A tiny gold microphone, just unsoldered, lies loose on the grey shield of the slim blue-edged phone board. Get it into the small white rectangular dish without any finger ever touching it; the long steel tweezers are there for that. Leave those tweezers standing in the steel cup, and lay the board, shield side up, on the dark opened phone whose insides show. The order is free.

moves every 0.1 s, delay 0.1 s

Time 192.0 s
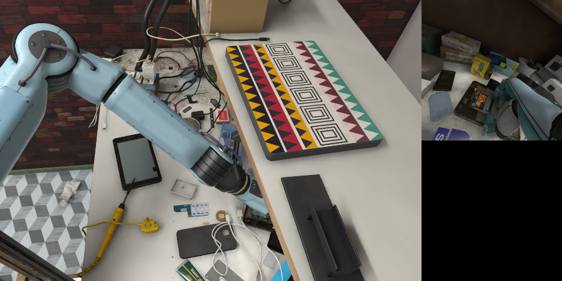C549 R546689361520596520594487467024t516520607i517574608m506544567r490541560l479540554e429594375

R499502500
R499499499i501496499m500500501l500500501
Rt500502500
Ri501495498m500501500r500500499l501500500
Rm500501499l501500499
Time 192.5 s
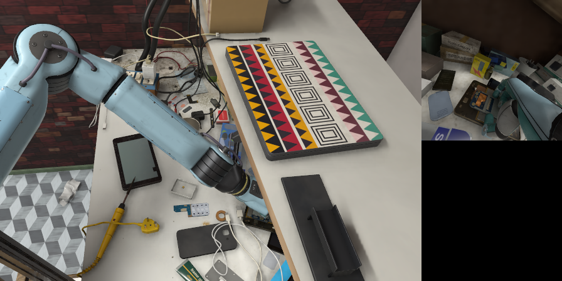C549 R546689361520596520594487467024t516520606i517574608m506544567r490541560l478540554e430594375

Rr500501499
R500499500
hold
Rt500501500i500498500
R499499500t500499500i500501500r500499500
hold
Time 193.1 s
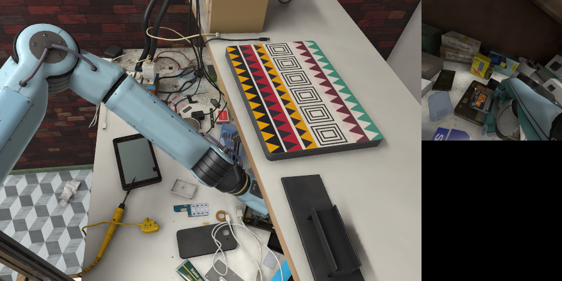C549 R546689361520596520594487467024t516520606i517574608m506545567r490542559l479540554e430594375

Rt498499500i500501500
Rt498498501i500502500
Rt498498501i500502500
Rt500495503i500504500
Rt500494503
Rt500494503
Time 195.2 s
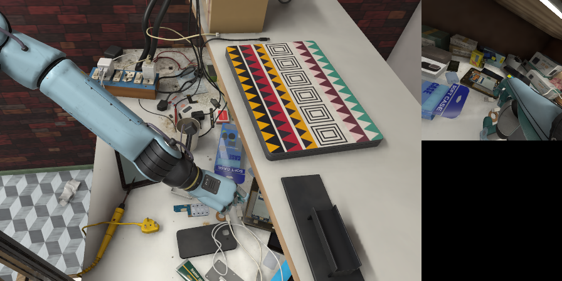C549 R516679357520596520594487467032t516514608i516580609m506544574r490539564l478539559e400585376

R469493494r500501501e472491493
hold
R493498498
hold
hold
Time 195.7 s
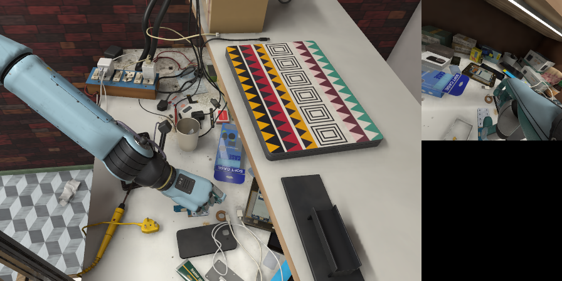C549 R504676355520596520594487467032t516514608i516580609m506544574r490540566l479539560e388583374

hold
hold
hold
hold
hold
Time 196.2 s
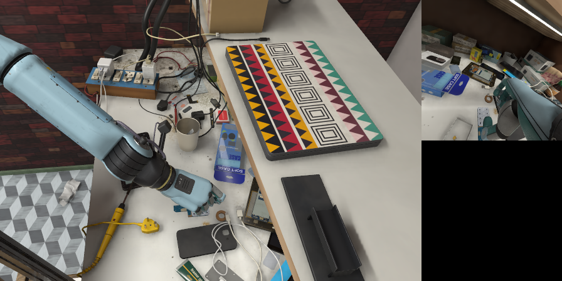C549 R504676355520596520594487467032t516514608i516580609m506544574r490540566l479539560e388582374

hold
hold
hold
hold
hold
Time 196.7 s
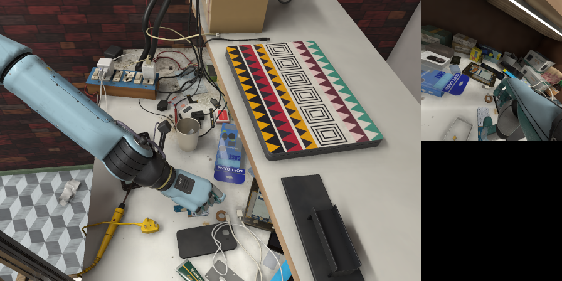C549 R504676355520596520594487467032t516514608i516580609m506544574r490540566l479539560e388582374

done
